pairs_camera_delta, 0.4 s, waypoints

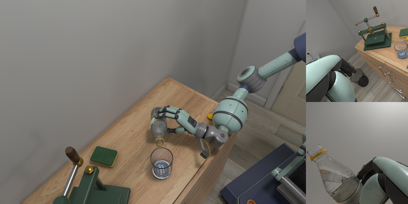R 33 79 838, -86 10 50, -35 -82 -46, 52, tips 16 10 124, 21 78 125, 3 76 125, -12 72 122. L 368 84 470, 7 66 75, 85 -44 30, 96, tips 15 12 123, 21 -106 124, 4 -106 125, -13 -107 122. Camera 793, -7 -66 -75

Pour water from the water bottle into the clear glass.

R: position x=+7 y=-1 z=-9 rotation rx=+6.7 ry=+0.7 rz=+0.5 grip=-15 thumb thumb_x=+0 thumb_y=+24 thumb_z=-4 index index_x=+0 index_y=-12 index_z=-2 middle middle_x=+0 middle_y=-6 middle_z=-2 ring ring_x=+0 ring_y=-2 ring_z=+0 | L: position x=+0 y=+0 z=+0 rotation rx=+0.0 ry=+0.0 rz=+0.0
